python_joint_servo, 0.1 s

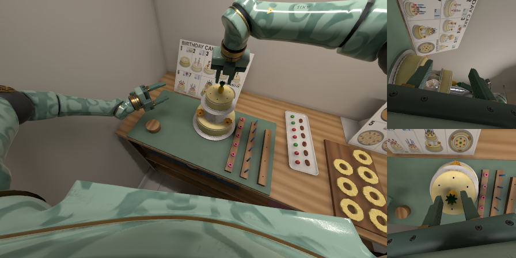R joints 106 16 -102 82 -118 91 -139, 552 -53 295, 26 1 -97, -1 -100 -1, 36. L joints 78 50 -121 80 -102 -54 120, 569 205 195, 63 -78 1, 0 1 100, 72. Torso joints 411. Base. Camera 112 9 614, 53 7 -84, 12 -99 0
right.servo_j([1.842, 0.280, -1.785, 1.439, -2.065, 1.582, -2.427])
right.gripper.move(0.036)
left.servo_j([1.361, 0.866, -2.110, 1.403, -1.779, -0.944, 2.089])
left.gripper.move(0.072)
torso.move(0.411)
base.move(0.000, 0.000, 0.000)

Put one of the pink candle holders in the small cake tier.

right.servo_j([1.895, 0.326, -1.782, 1.441, -2.017, 1.624, -2.503])
left.servo_j([1.362, 0.865, -2.110, 1.404, -1.778, -0.941, 2.086])
